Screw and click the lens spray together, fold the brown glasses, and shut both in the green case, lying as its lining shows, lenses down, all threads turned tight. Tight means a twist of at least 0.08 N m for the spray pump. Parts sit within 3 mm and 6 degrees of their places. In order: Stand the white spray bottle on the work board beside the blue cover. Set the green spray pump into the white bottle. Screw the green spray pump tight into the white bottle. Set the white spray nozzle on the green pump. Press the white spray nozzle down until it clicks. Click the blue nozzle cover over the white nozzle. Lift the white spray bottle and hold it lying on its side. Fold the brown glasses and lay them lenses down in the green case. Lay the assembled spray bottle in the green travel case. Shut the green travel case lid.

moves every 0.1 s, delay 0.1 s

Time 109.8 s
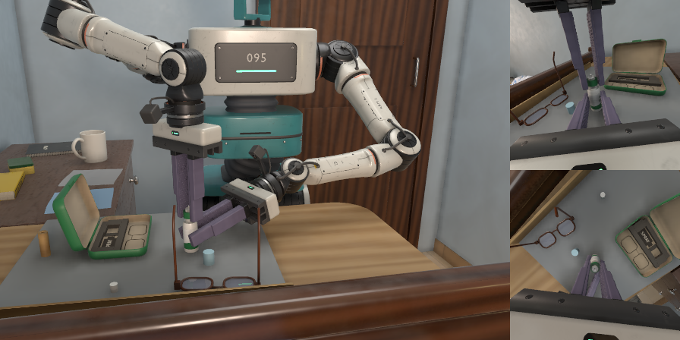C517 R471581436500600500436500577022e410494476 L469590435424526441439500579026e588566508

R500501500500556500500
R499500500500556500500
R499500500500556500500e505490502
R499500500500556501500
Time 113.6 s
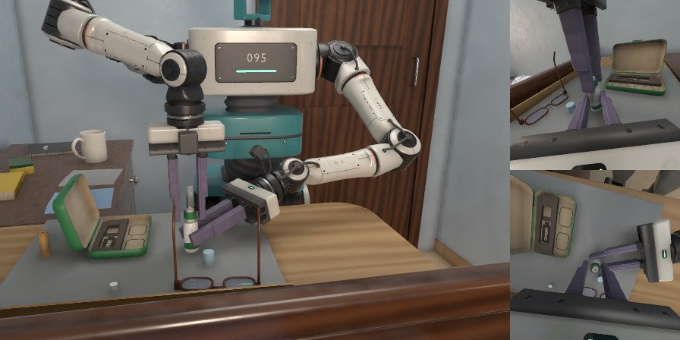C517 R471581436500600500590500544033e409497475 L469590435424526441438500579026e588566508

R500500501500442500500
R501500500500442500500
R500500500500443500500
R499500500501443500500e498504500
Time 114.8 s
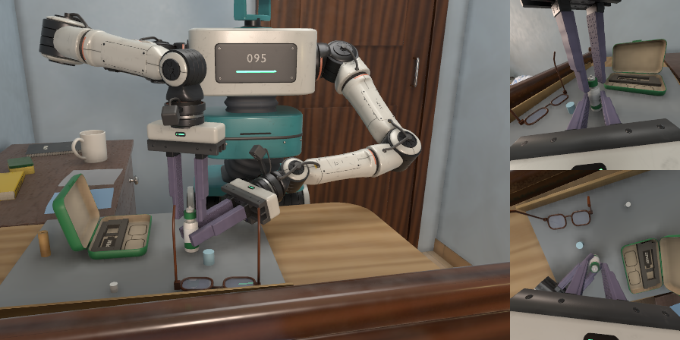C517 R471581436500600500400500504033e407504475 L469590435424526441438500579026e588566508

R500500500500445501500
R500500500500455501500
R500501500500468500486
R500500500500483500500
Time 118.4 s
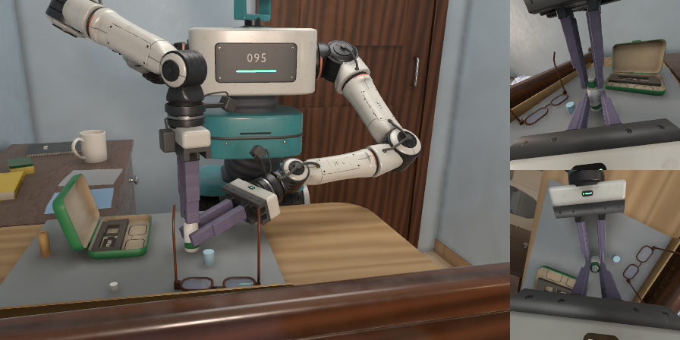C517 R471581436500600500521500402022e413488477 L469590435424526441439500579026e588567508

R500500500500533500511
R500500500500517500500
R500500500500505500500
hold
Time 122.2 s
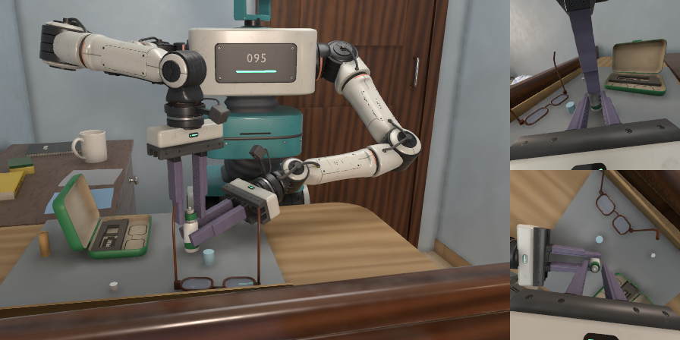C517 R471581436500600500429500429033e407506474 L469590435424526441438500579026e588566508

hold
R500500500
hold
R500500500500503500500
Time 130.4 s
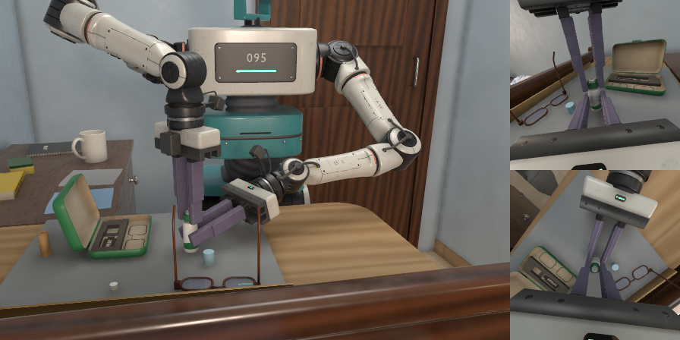C517 R471582436500600500581500442022e411492476 L469590435424526441439500579026e588566508

hold
hold
hold
R500500501500513500500
R500500500500527500500
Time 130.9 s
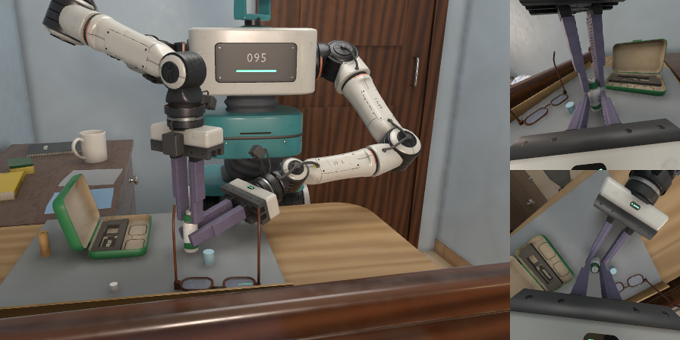C517 R471582437500600500584500446022e411493476 L469590435424526441439500579026e588566508

R500500500500532500500
R500500500500531500500
R500500500500496500500 L500500500500500500500
hold
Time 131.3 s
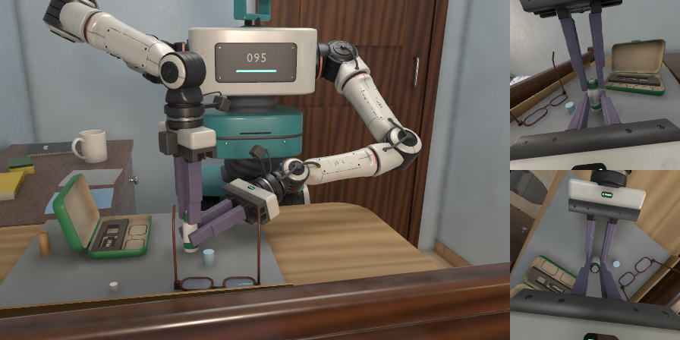C517 R471582437501600500557500418022e411492476 L469590435423526441439500580026e588566507

hold
hold
hold
R500500500500499500517
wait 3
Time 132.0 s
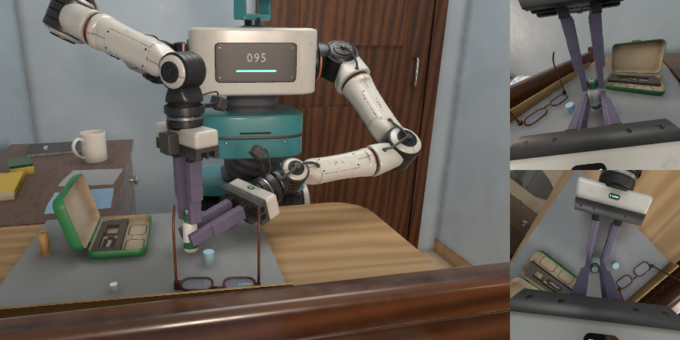C517 R471582437501600500567500426022e411492476 L469590435423526441439500579026e588566507

hold
hold
R500499500
R499495499
R499488498500499500500
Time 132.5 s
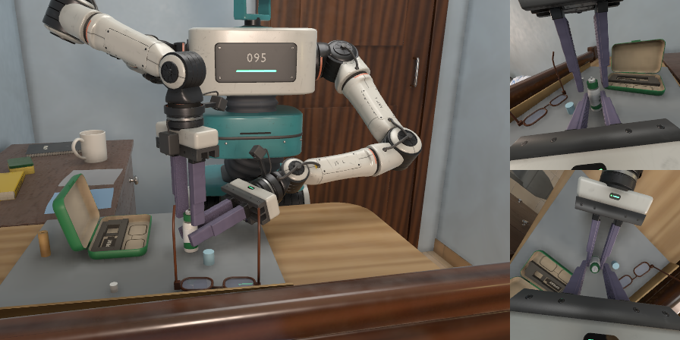C517 R471581437501600500568500426039e411492476 L469590435423526442439500580026e588566507

R495480493500492500500
R489474484500483500500
R481476473500472500500
R475482464500463501491
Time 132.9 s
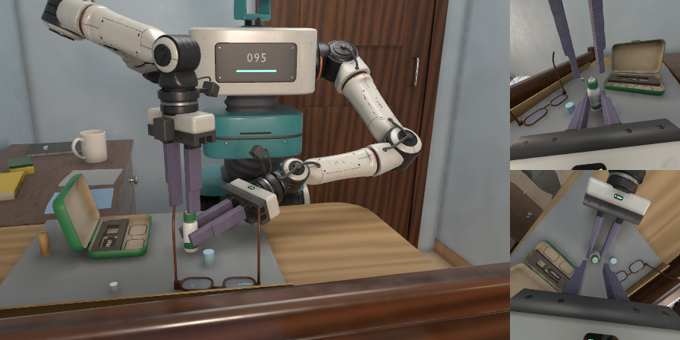C517 R468572431501600500580499440039e409491477 L469590435423526442439500580026e588566507

R472492460500459501500
R472501459499457500500
R474515462499456500500
R477527467499456500500
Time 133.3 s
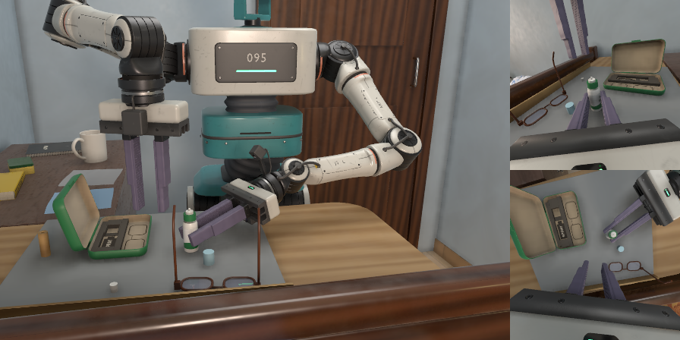C517 R455570414501600500600499499030e412498474 L469590435423526442439500580026e588566507

R481536473499459501500
R485538477499463501500
R490533484499473500500
R494524491499485500500
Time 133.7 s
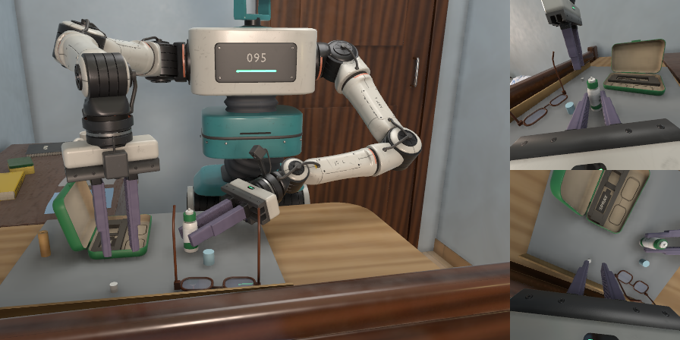C517 R447585403500600501584500554030e417510470 L469590435423526442439500580026e588566507

R497514496499493500500
R500507498
hold
hold
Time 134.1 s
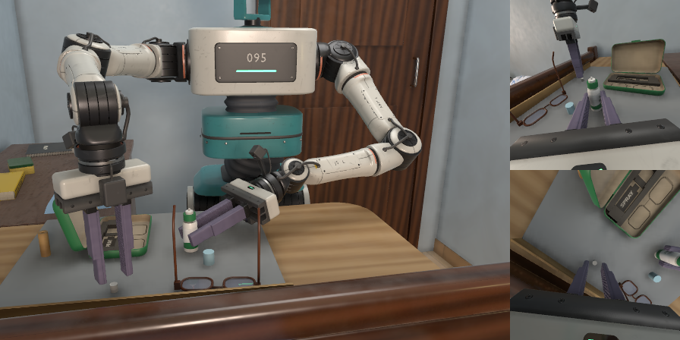C517 R446591401500600500578500562030e418512470 L469590435423526442439500580026e588566507

hold
hold
hold
R499502501
R498505501
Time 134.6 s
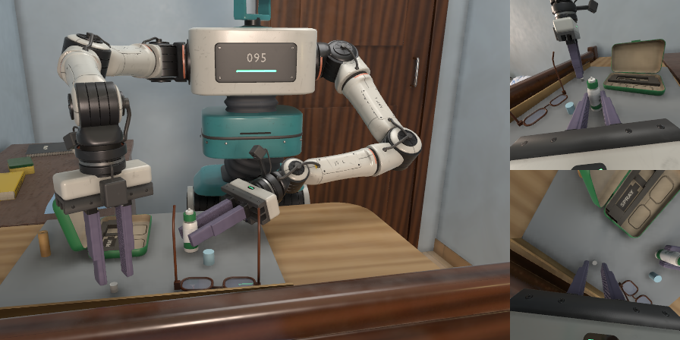C517 R446591401500600500579500562030e418512470 L469590435423526442439500580026e588566507

R498510501e500501500
R499513501
R499510501
R499507501
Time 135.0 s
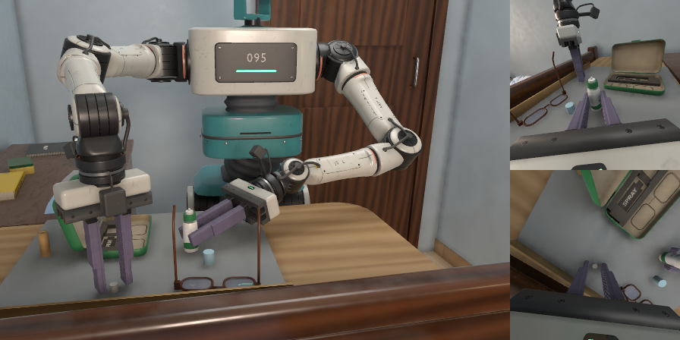C517 R446596402500600500579500562030e418513470 L469590435423526442439500580026e588566507

R500503500
R500501500
hold
R500500500500501500477
hold
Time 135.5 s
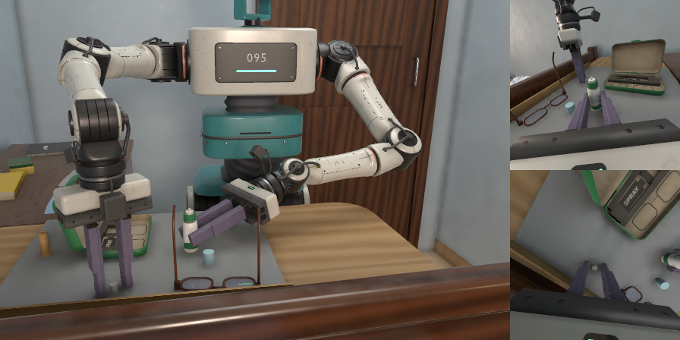C517 R446596402500600500579500562030e417514470 L469590435423526442439500580026e588566507

hold
hold
hold
hold
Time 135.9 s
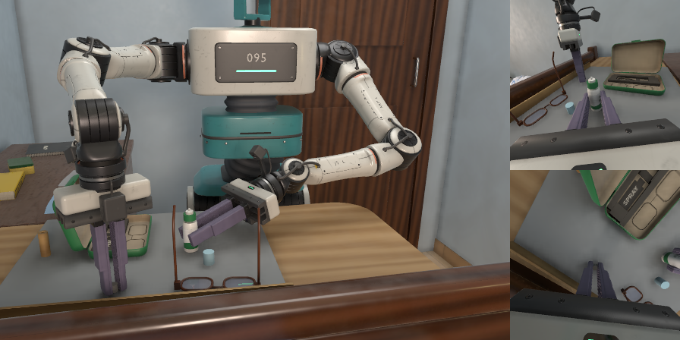C517 R446596402500600500579500561011e418514470 L469590435423526442439500580026e588566507

R500500500500500500496
hold
R500500500500500500504
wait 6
R500495501500499500500
R502488503500496500500
R507480510500488500500
R513475518500479500500
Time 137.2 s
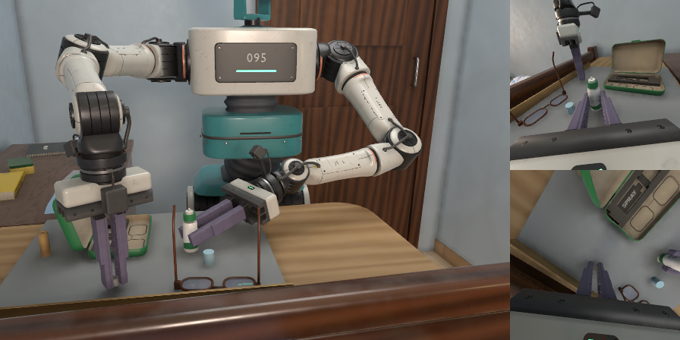C517 R447592404500600500573500568011e415510470 L469590435423526442439500580026e588566507

R519474527500468500500
R525476535501460500500
R527477537501457500500
R527477537501457500500
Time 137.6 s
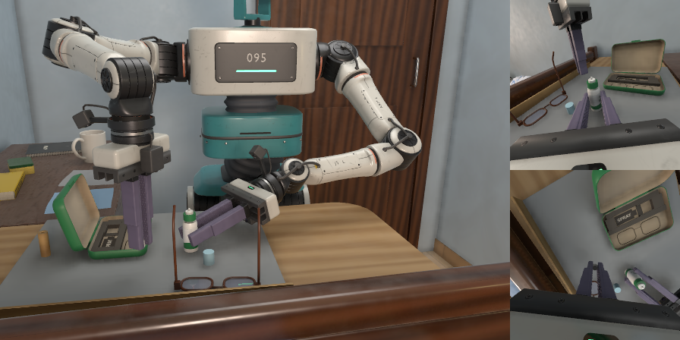C517 R457580418500600499525501597011e408503474 L469590435423526442439500580026e588566507

R527478538501457500500e495485506
R526479536501458500500
R521485530501465500500
R515492522501475500500
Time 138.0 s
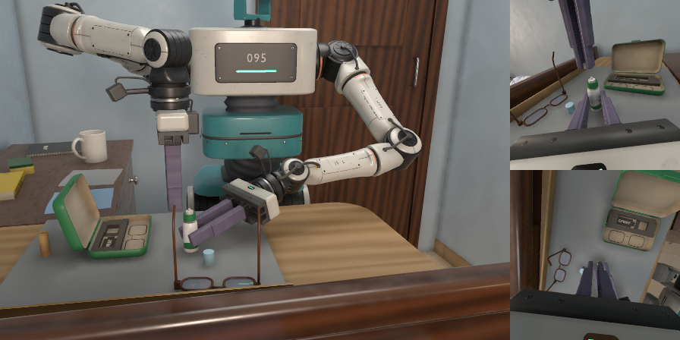C517 R468572433500600499465501594011e407498476 L469590435423526442439500580026e588566507

R508500512501486500500
R503506504
R501507501
R500505500
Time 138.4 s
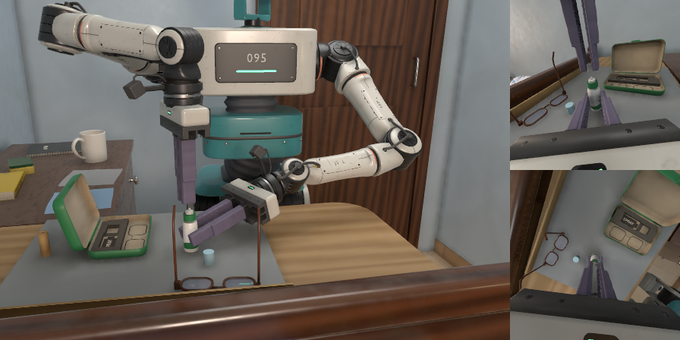C517 R470573436500600500453500588011e407498476 L469590435423526442439500580026e588566507

hold
hold
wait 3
R501500500
R502500500
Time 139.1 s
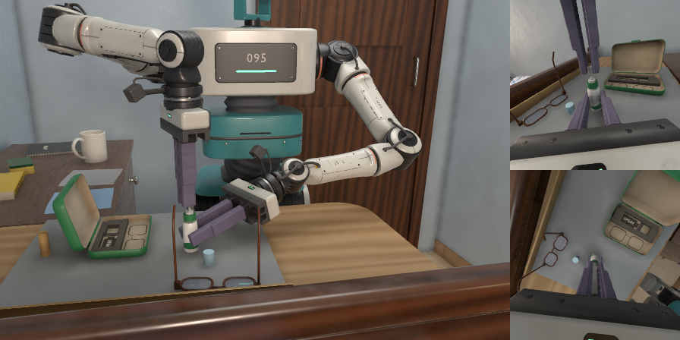C517 R470573436500600500454500589011e407499476 L469590435423526442439500580026e588566507

R503500501
hold
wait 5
R500501500
R500503501
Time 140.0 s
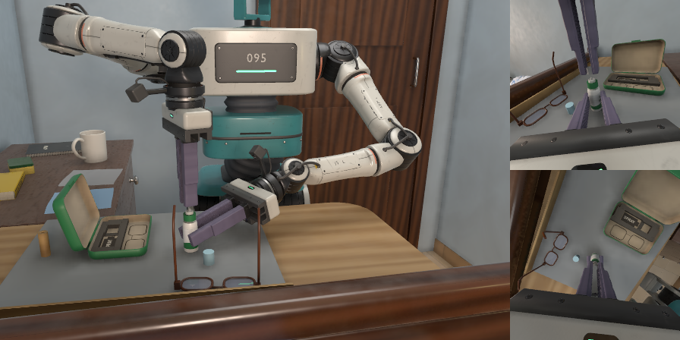C517 R471573436500600500453500589011e407499476 L469590435423526442439500580026e588566507

R500507501
R500511500
R500512500
R500512500
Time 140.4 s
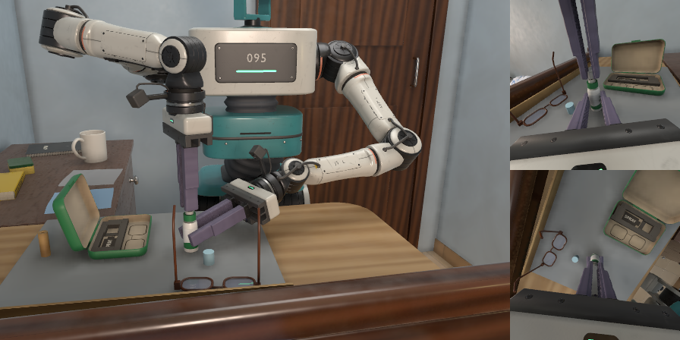C517 R471576436500600500454500589011e407500475 L469590435423526442439500580026e588566508

R500515500
R499516500
R499514500
hold
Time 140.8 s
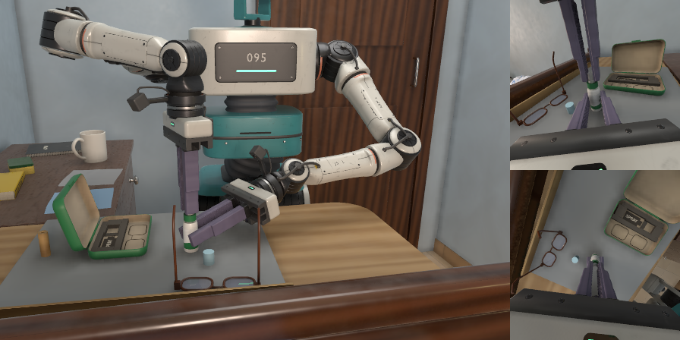C517 R471577436500600499453501589011e407500475 L469590435423526441439500579026e588566507

hold
R499511500
R499508500
R499505500
R499502500501500500510
R499501500500500500507
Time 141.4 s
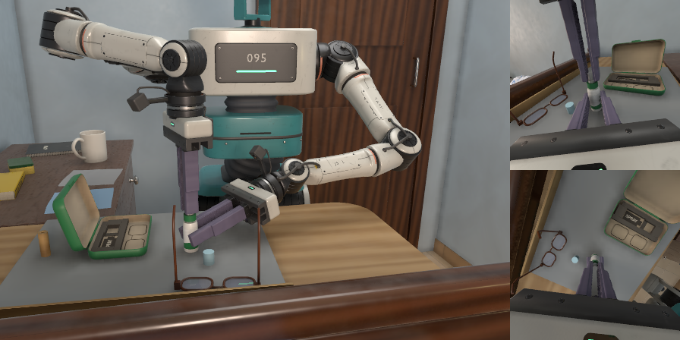C517 R471577436500600500453500588011e407500475 L469590435423526441439500579026e588566507

hold
hold
R500501500
hold
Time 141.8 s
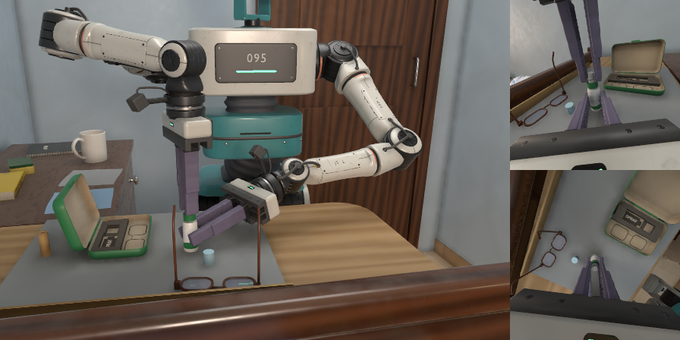C517 R471577436500600499453500588018e407501475 L469590435423526442439500580026e588566507

hold
R500495500
R499491499
R498489499
